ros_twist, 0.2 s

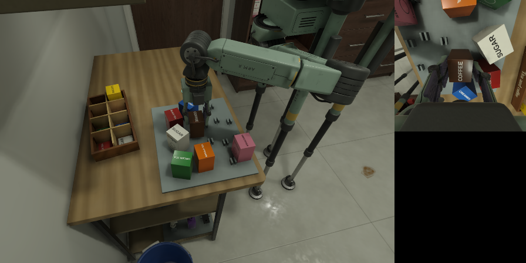R 552 196 897, 0 0 -100, 99 -10 0, 49. Base. Camera 681 687 1410, -17 -64 -75, -97 26 1

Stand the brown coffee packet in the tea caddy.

twist: {linear: {x: 0.002, y: -0.002, z: 0.182}, angular: {x: 0.00, y: 0.00, z: 0.02}}
gripper: {position: 0.048}
cmd_vel: {linear: {x: 0.000, y: 0.000}, angular: {z: 0.00}}
